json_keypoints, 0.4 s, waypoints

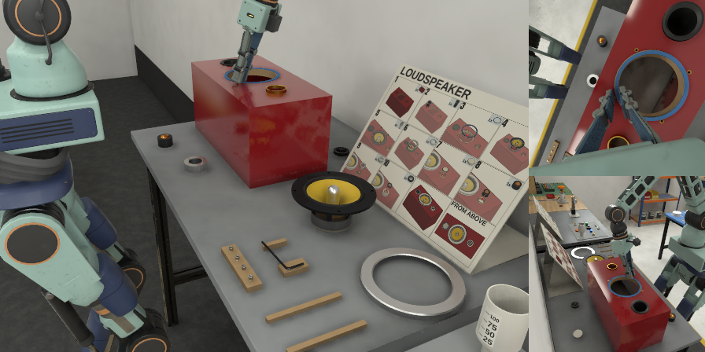R 461 90 222, -24 21 -95, 77 63 -6, 14. Base. Camera 16 -979 549, 38 80 -47, 90 -43 0
{"arm": {"points": [489.8, 65.5, 336.1, 447.8, 79.5, 223.3, 474.1, 101.0, 221.3]}, "base": [0.0, 0.0, 0.000]}

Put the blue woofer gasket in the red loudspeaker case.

{"arm": {"points": [489.8, 65.5, 346.2, 447.7, 79.5, 233.4, 474.0, 101.0, 231.3]}, "base": [-0.1, -0.1, 0.000]}
